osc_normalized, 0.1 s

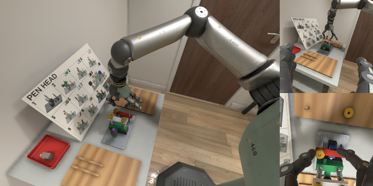R 604 -197 106, 1 1 -100, -98 -22 -1, 43, tips 0 -31 144, 23 102 130, 0 30 146, -23 103 129. L 444 314 225, 34 -94 -7, -94 -35 6, 126, tips 0 76 145, 23 -74 147, 0 -74 147, -23 -74 147. Base. Camera 435 167 642, 14 -65 -74, -96 -27 7

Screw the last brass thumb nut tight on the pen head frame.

[-0.056, -0.088, -0.026, 0.001, -0.001, 0.115, 0.33, 0.000, 0.000, 0.000, 0.000, 0.000, 0.000, 0.000, 0.000, 0.000, 0.000, 0.000, 0.000, 0.000, 0.000, 0.000, 0.000, 0.000, 0.000, -1.00, 0.000, 0.000, 0.000, 0.000, 0.000, 0.000, 0.000, 0.000, 0.000, 0.000, 0.000, 0.000, 0.000, 0.000, 0.000]
